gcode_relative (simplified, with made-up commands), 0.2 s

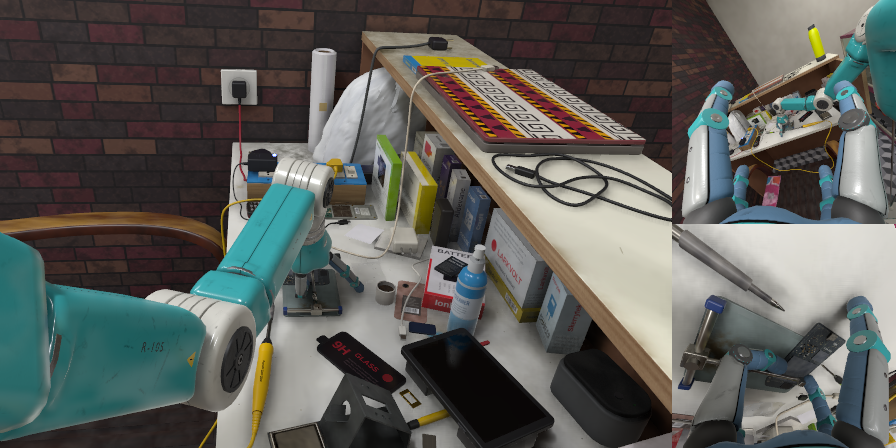R 559 -528 5, 28 -8 -96, 93 -23 29, 32, tips 0 -5 110, 84 0 118, 0 40 124, -86 0 116. L 336 64 397, 8 -99 -7, -95 -10 31, 126, tips 0 73 123, 73 0 123, 0 -73 123, -73 0 123. Camera -131 -443 528, 85 -16 -51, -14 -99 7

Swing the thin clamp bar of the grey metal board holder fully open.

T1 G91 G1 X-2.3 Y-0.2 Z-1.2 A0.2 B-0.9 C0.1 S16.8
T1 M100 (index) -1.1 0.0 0.4
T1 M100 (ring) 5.0 0.0 2.3
